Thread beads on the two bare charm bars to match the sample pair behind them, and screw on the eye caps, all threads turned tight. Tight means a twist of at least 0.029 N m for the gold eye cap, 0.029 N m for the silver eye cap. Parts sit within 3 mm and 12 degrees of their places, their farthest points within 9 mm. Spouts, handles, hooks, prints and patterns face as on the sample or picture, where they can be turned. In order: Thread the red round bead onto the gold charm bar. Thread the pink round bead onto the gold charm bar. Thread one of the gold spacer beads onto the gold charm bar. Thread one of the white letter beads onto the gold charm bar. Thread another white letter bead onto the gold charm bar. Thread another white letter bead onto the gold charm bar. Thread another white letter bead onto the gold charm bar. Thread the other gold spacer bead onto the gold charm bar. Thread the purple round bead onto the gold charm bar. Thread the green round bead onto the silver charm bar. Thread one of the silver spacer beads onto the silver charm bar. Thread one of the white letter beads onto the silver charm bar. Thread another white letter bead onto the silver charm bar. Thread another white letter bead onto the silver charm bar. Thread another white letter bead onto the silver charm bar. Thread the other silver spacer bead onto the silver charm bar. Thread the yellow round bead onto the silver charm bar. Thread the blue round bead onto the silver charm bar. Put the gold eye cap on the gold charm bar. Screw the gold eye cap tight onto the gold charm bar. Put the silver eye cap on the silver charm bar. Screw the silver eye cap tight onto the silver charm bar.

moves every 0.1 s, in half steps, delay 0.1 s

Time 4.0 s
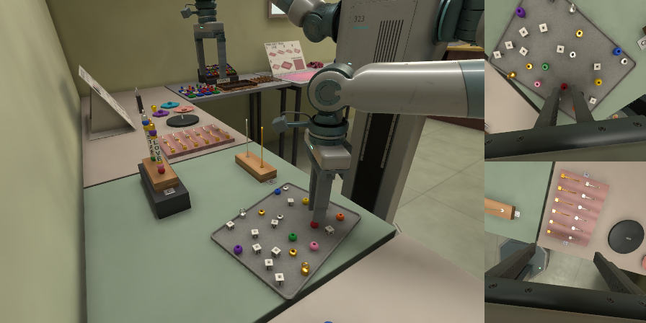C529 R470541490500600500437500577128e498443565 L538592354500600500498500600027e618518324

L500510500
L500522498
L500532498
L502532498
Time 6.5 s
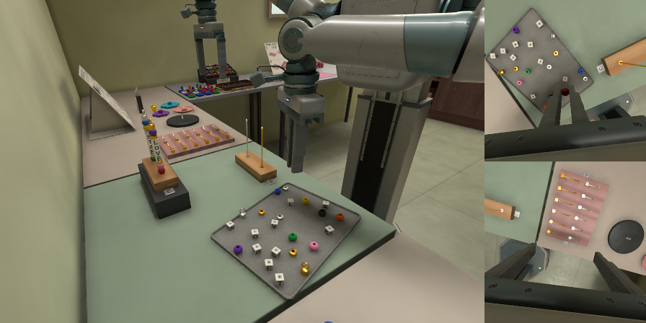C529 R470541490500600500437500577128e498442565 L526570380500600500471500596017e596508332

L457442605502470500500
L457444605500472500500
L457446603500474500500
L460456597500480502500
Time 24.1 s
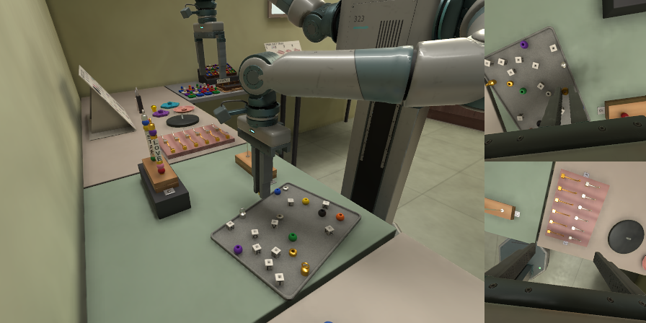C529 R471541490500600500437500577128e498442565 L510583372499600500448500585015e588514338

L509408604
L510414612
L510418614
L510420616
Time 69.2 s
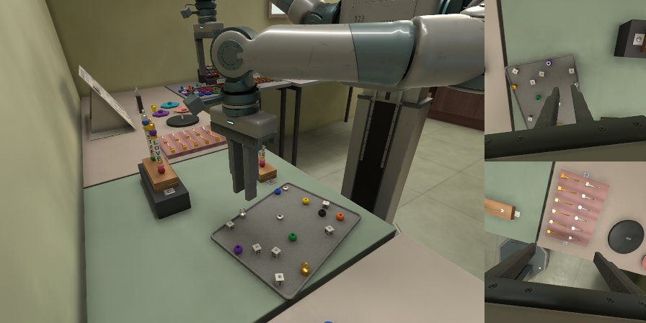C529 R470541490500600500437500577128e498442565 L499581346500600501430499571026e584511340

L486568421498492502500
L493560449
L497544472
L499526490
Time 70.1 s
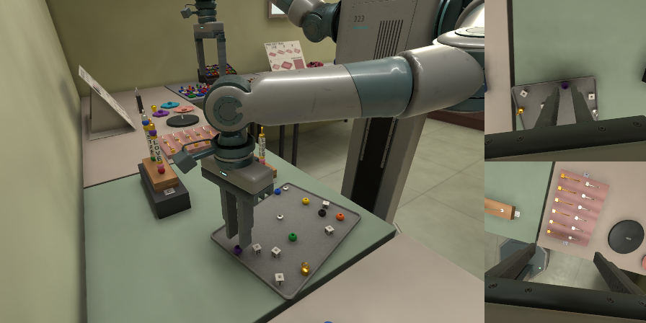C529 R470541490500600500437500577128e498442565 L497592337500600500428500569026e582517343

L502510502
L502520502
L504530502
L504530500
L504526500
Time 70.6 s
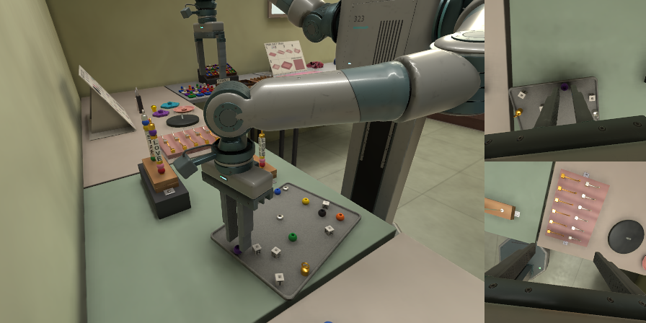C529 R470541490500600500437500577128e498442565 L497596337500600500428500569026e582520344

L502518500
L502510500
hold
hold
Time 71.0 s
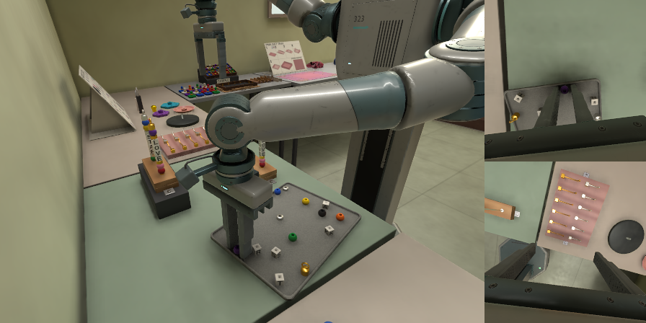C529 R470541490500600500437500577128e498442565 L497600337500600500428500569026e582521344

L504498500500500500488
hold
hold
hold
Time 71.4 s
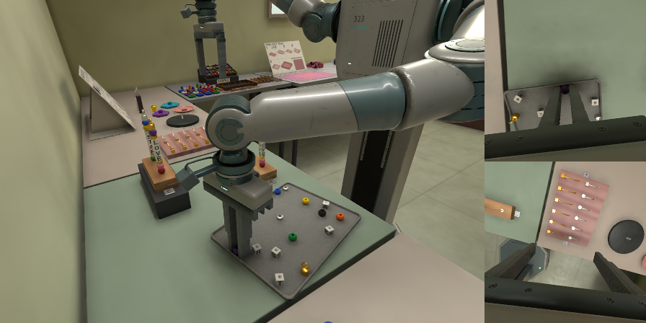C529 R470541490500600500437500577128e498442565 L497600337500600500428500569017e582521344

L502494502
L502476502500500500496
L502454504
L508428519500502500500
L513414543500504500500
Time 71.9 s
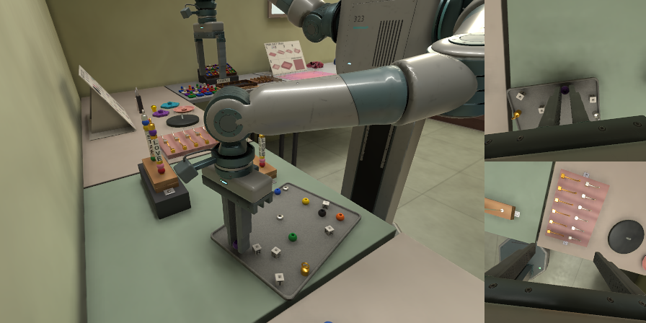C529 R470541490500600500437500577128e498442565 L497592339500600500428500570017e582518343

L520412570500508500500
L524418590502510500500
L527430604502510500500
L528438612502512498500
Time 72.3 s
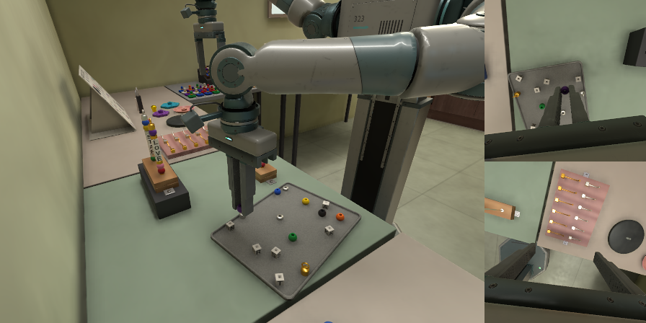C529 R470541490500600500437500577128e498442565 L500578355499600500432500574017e585511340

L530446615502512498500
L528448616502514498500
L529450618502514500500
L529450618502514500500
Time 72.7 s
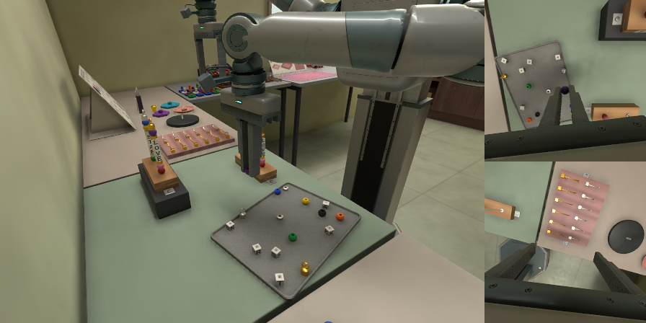C529 R470541490500600500437500577128e498442565 L505569375499600500439500579017e584507340

L529450618502512500500
L529450618500512500500
L529452618500512498500
L530454615502512498500
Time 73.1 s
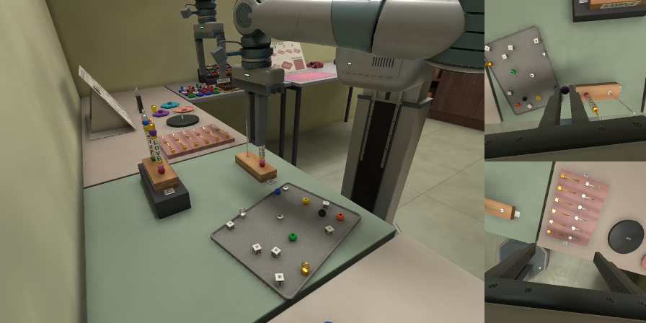C529 R470541490500600500437500577128e498442565 L509562393499600499444500583017e579503344

L527462606502510500500
L526476592
L517496567500504500500
L512510539
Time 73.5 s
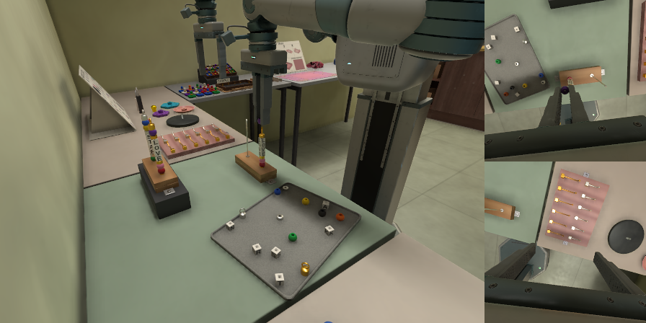C529 R470541490500600500437500577128e498442565 L513557410500600500448500585017e573500350

L506512517
L505506506502500500500
hold
hold
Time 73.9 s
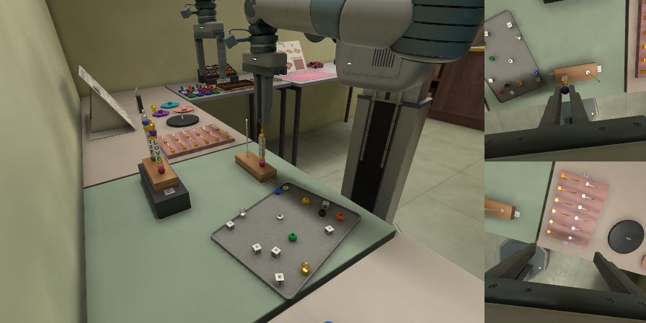C529 R470541490500600500437500577128e498442565 L513559412500600500448500585017e572502351

L504506500
L502512500
L502516500
L502516498
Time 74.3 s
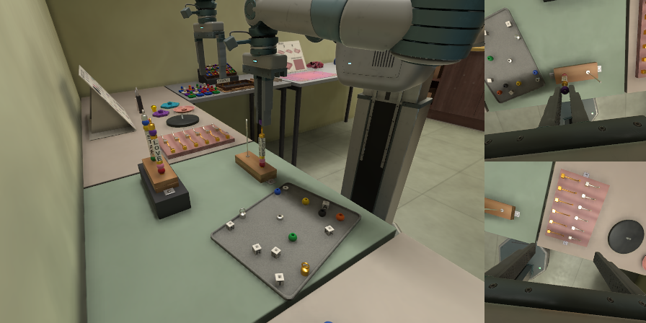C529 R470541490500600500437500577128e498442565 L513561412500600500448500585017e572503351

L502522500
L504528500
L504526500
L502518500500500500510
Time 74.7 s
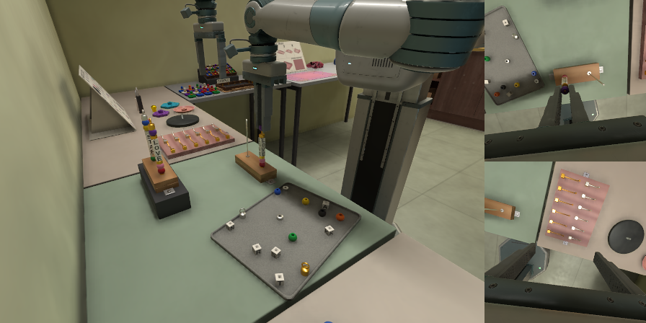C529 R470541490500600500437500577128e498442565 L513566412500600500448500585017e572506351

L502510500500500500509
hold
hold
hold
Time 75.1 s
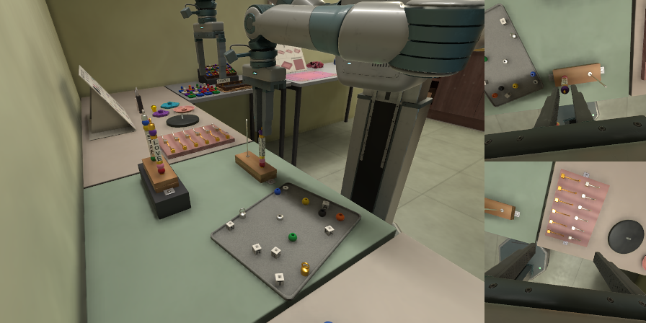C529 R470541490500600500437500577128e498442565 L513567412500600500448500585026e572506351

hold
L504472500
L504448496
L506440477
L511456453
L517488418
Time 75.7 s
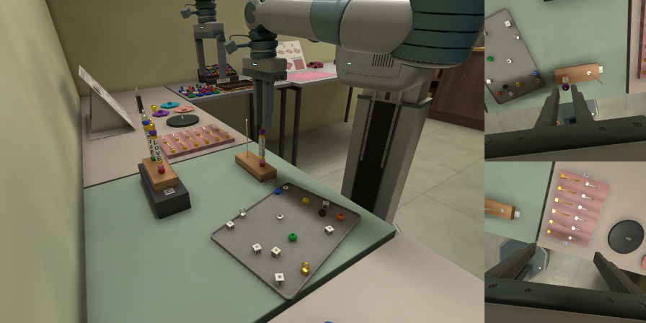C529 R470541490500600500437500577128e498442565 L513559410500600500448500585026e574501349

L521518393
L523540377
L525550373
L525552373
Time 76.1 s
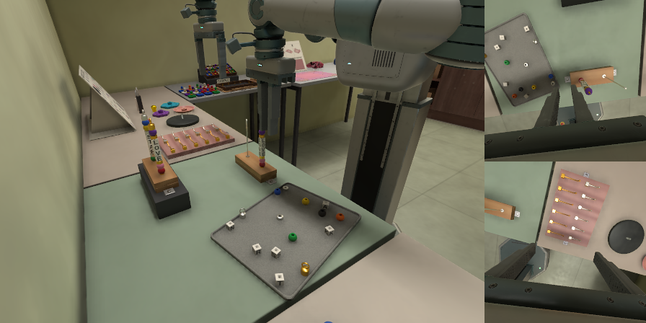C529 R470541490500600500437500577128e498442565 L516563391500600501448499585026e586505339

L525552375
L523552373
L523554373
L523562377
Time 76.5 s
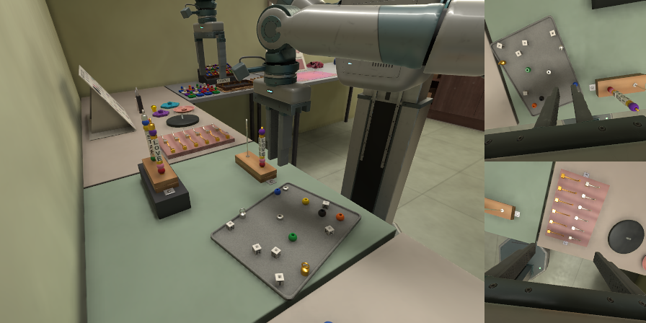C529 R470541490500600500437500577128e498442565 L520573367500600501448499585026e598510331

L524566381
L521574397
L517574416
L510564447
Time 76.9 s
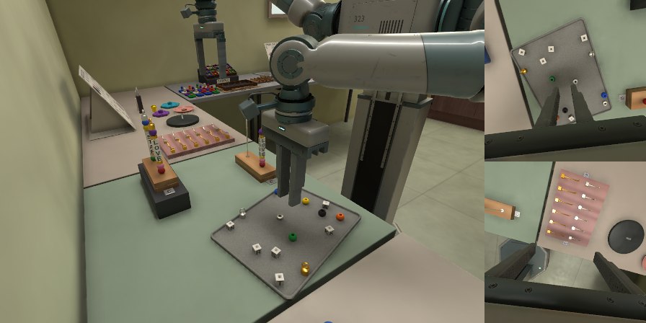C529 R470541490500600500437500577128e498443565 L523584349500600501448499585026e607516327

L507548471
L505526489
hold
L502500500
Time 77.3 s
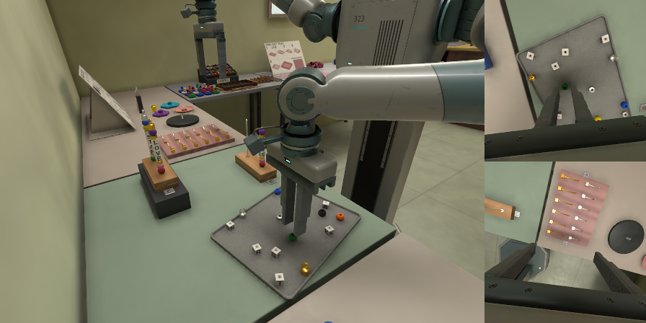C529 R470541490500600500437500577128e498443565 L525592344500600501448500585026e608519327

hold
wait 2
L500510500
L500520500
L500530500
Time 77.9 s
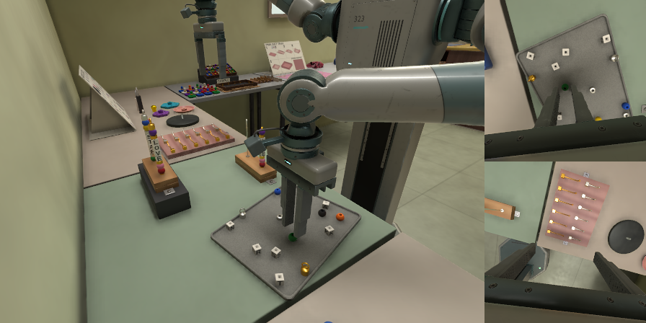C529 R470541490500600500437500577128e498442565 L524593344500600500448500585026e608520328

L502530500
L502526500
L502518500
L502510500
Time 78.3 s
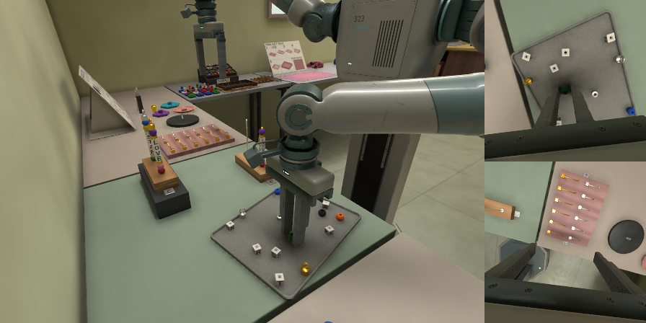C529 R470541490500600500437500577128e498442565 L524599344500600500448500585026e608522328

hold
hold
L502498500500500500488
hold
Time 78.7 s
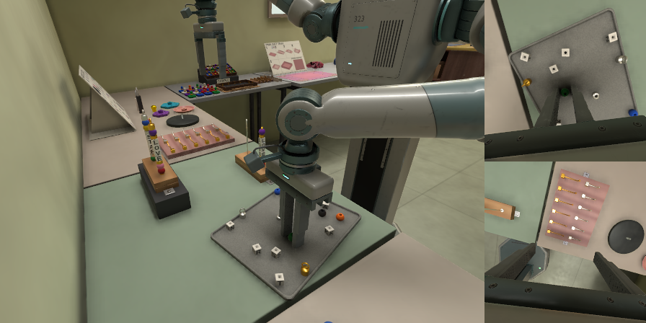C529 R470541490500600500437500577128e498442565 L524600344500600500448500585017e608522328

hold
hold
L504494500500500502496
L504476500
L502454504
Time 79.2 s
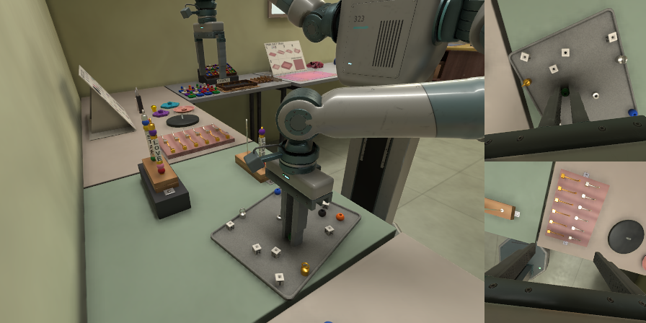C529 R470541490500600500437500577128e498442565 L524598344499600500448499585017e608522328

L496428523500500500500
L489412545
L484412572
L477418591
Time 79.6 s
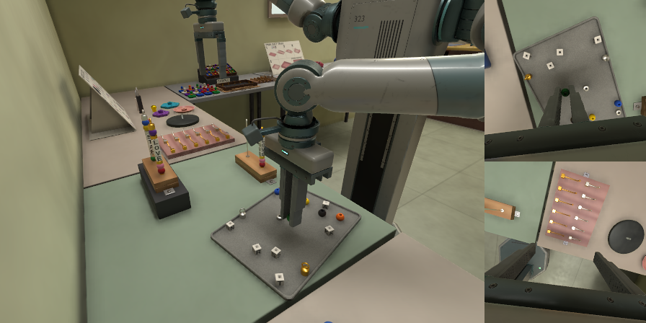C529 R471541490500600500437500577128e498442565 L522584352499600500448500585017e605516328

L475430605
L473436609
L474442613
L472446616
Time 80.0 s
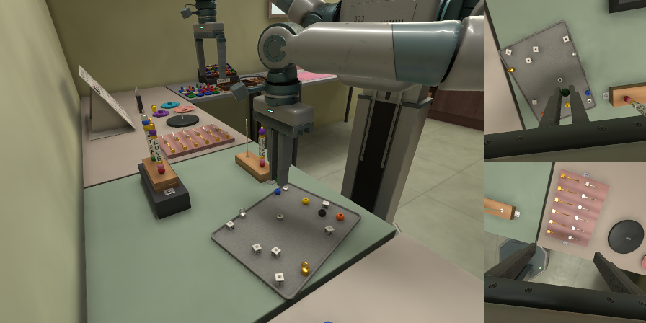C529 R470541490500600500437500577128e498442565 L517573372500600500448500585017e595510333

L472448618
L472448616
L472448616
L472448616
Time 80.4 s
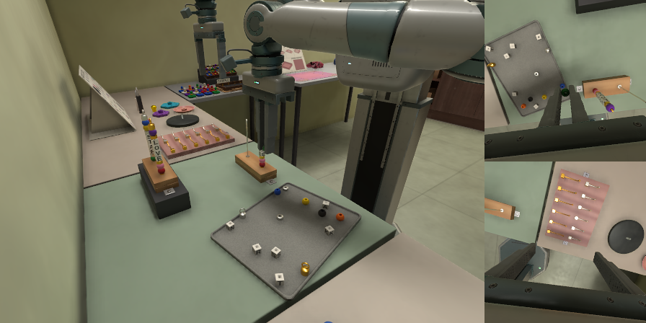C529 R470541490500600500437500577128e498442565 L511564392500600500448500585017e582506342

L472450618
L472454618
L471460620
L471468620
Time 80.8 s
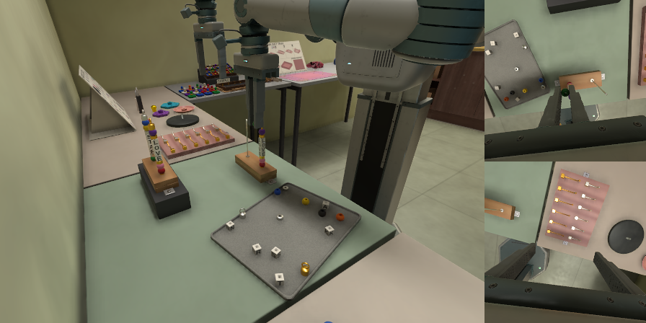C529 R470541490500600500437500577128e498442565 L506556413500600500448500585017e569501354

L473486609
L478502593
L487516564
L494524537
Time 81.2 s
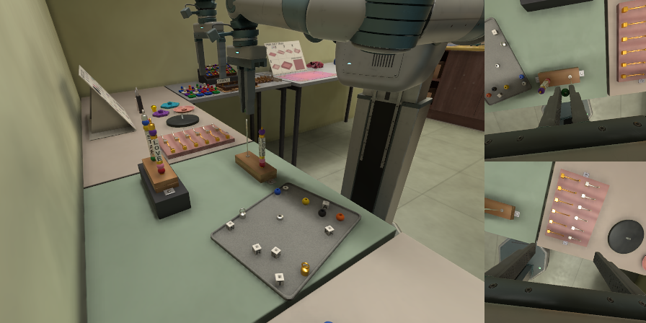C529 R470541490500600500437500577128e498442565 L502557428500600500448500585017e560500366

L499518514
hold
hold
hold
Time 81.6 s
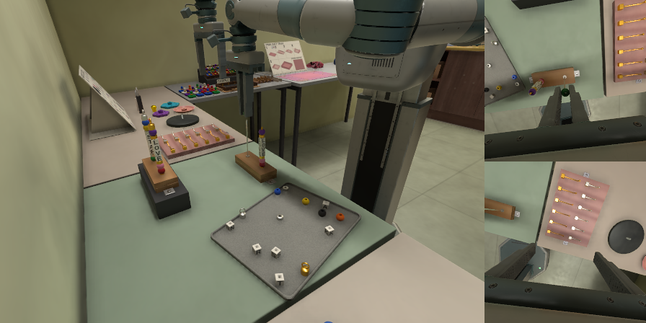C529 R470541490500600500437500577128e498442565 L501559429500600500448499585017e560501367

L504504500
L504508498
L504512498
L504512498
L504514500
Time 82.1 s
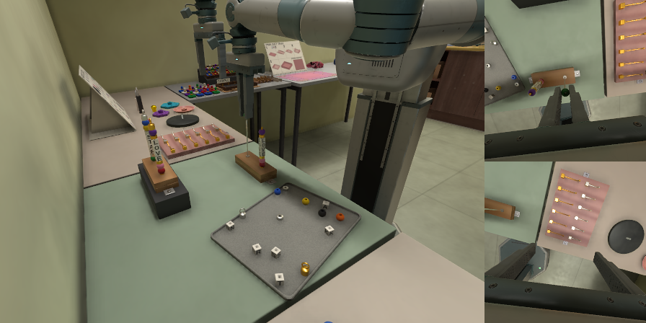C529 R470541490500600500437500577128e498442565 L501561429500600500448500585017e560503367

L502512500
L502508500
hold
hold
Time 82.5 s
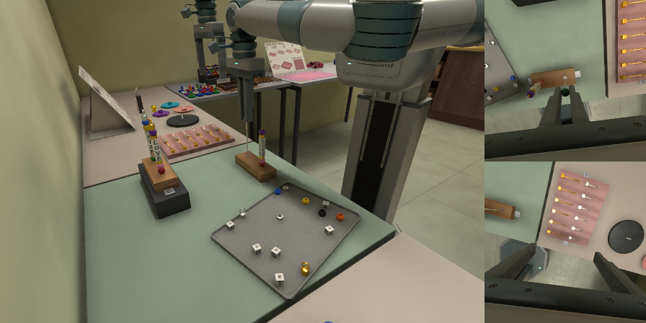C529 R470541490500600500437500577128e498442565 L501563429500600500448500585017e560504367

hold
L504520500
L502546500
L502576500
L504594500
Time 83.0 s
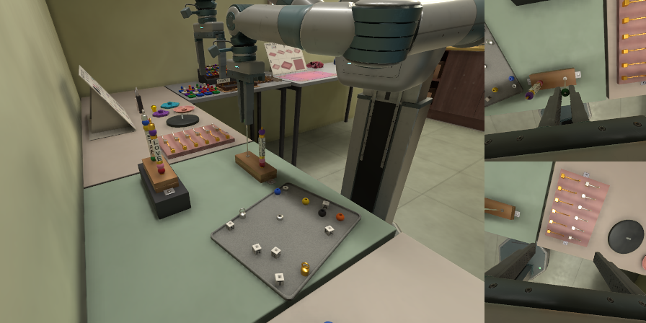C529 R470541490500600500437500577128e498442565 L501568429500600500448500585017e560508367

L504600500
L504598500
L504580500
L502562500
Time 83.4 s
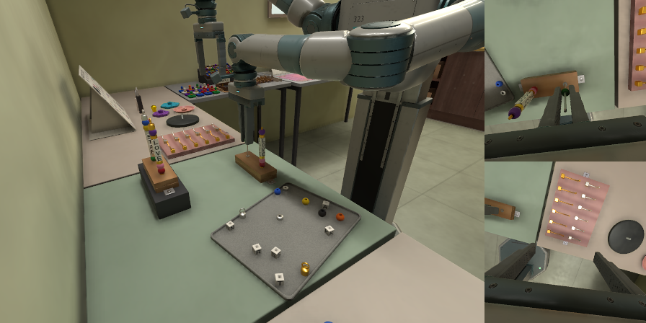C529 R470541490500600500437500577128e498442565 L501585428500600500448500585017e561518367

L502540500
L502522500500500500510
L504508500500500500509
hold
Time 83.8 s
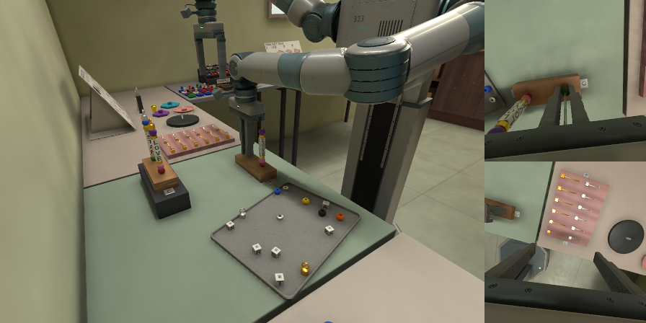C529 R470541490500600500437500577128e498442565 L501593429500600500448500585026e561521368

hold
L502498500
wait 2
L502472500
L502442500
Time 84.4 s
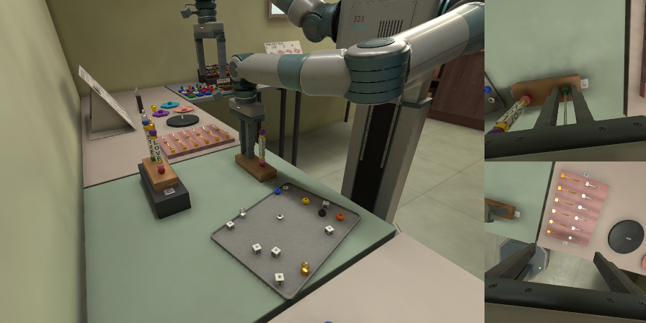C529 R470541490500600500437500577128e498442565 L501592429500600500448500585026e561520368

L502404500
L504382502
L504370500
L504368500
